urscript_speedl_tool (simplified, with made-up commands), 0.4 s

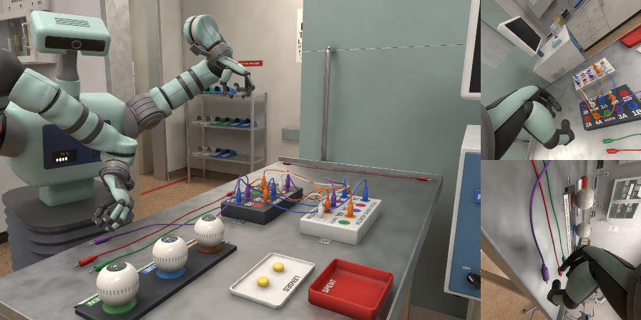R -290 304 728, -46 74 -49, 74 0 -68, 10, tips 14 23 90, 15 56 91, 5 36 63. L -8 54 1013, 0 100 0, -99 0 11, 10, tips 14 -23 91, 15 -56 91, 6 -36 62. Base. Camera 1194, 0 21 98, 100 0 0

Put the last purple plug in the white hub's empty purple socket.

right: speedl(in_tool([0.037, 0.003, 0.053, 0.00, -0.22, -0.01]), a=5)
right: rq_move(223)
right: set_thumb([0.000, 0.000, 0.000])
right: set_index([0.000, 0.000, 0.000])
right: set_middle([0.000, 0.000, 0.000])
left: speedl(in_tool([0.000, 0.000, 0.000, 0.00, 0.00, 0.00]), a=5)
left: rq_move(223)
left: set_thumb([0.000, 0.000, 0.000])
left: set_index([0.000, 0.000, 0.000])
left: set_middle([0.000, 0.000, 0.000])
set_base([0.000, 0.000, 0.000])
